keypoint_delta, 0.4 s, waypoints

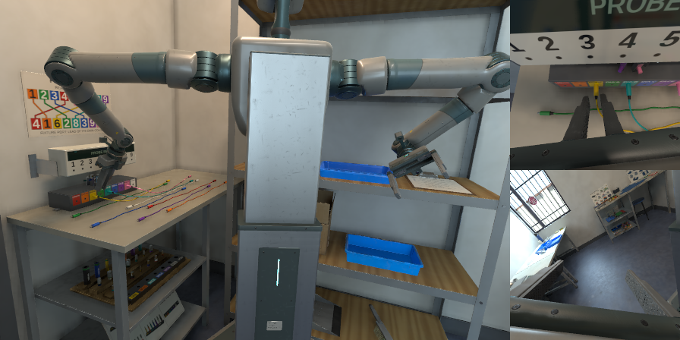R 508 188 802, -25 33 -91, -69 60 41, 128. L -670 348 1174, -46 88 10, 21 0 98, 22. Base. Camera 1235, 1 20 98, 100 -4 0

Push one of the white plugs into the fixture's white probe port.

R500500501499499500499500500 L546494523478499439522499442 B500500500
